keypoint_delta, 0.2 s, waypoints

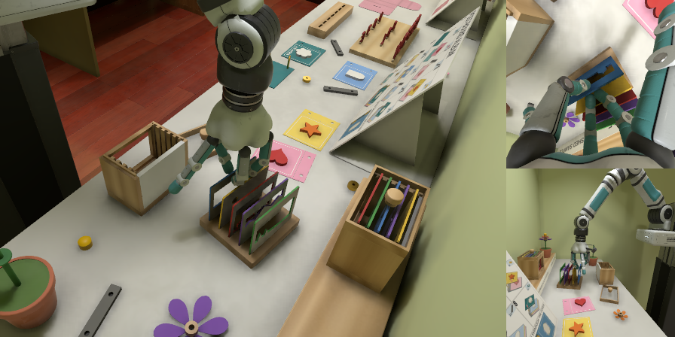R 18 484 474, 0 100 -1, 74 0 -67, 12, tips 0 -14 147, 113 -37 129, 8 11 146, -8 11 146, -107 -34 135. Camera 593, 7 70 71, 99 -10 0

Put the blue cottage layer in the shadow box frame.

R499501500507500495494500507t500506499i500500500m497497500r503497500l494498494
